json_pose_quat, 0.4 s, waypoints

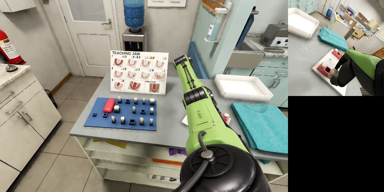R 357 -676 129, 0 0 -100, -95 -31 0, 15, tips 15 25 124, 15 66 126, 7 44 69, -10 41 61. Base. Head -42 42. Camera 112 -57 661, 55 -50 -67, -67 -74 0
{"arm": {"position": [0.357, -0.676, 0.129], "rotation": [0.002, -0.810, 0.587, 0.001], "gripper": 0.015, "thumb": [0.015, 0.025, 0.124], "index": [0.015, 0.066, 0.126], "middle": [0.007, 0.044, 0.069], "ring": [-0.010, 0.041, 0.061]}, "base": [0.000, 0.000, 0.000], "head": [-0.732, 0.732]}

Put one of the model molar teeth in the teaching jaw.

{"arm": {"position": [0.358, -0.675, 0.129], "rotation": [0.001, -0.810, 0.587, 0.002], "gripper": 0.001, "thumb": [0.015, 0.030, 0.123], "index": [0.016, 0.060, 0.125], "middle": [0.007, 0.044, 0.068]}, "base": [0.002, 0.000, -0.086]}
